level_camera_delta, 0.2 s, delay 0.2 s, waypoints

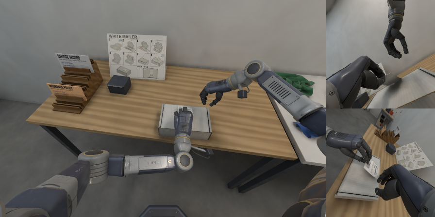R 216 492 464, -5 100 2, -91 -5 40, 16, tips 15 31 125, 21 62 125, 4 63 125, -12 63 121, -28 65 109. L 109 522 420, 10 50 86, -6 87 -50, 0, tips 15 -39 124, 20 -50 125, 4 -53 125, -12 -47 121, -28 -50 109. Base. Head 0 49. Camera 1439, 0 75 66, 100 0 0

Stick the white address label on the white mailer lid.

R410554521500500500499t500500500i500499499m500499499r500501500l500500500 L498531486499500500500t500494498i500507498m500503499r500499500 B500500500
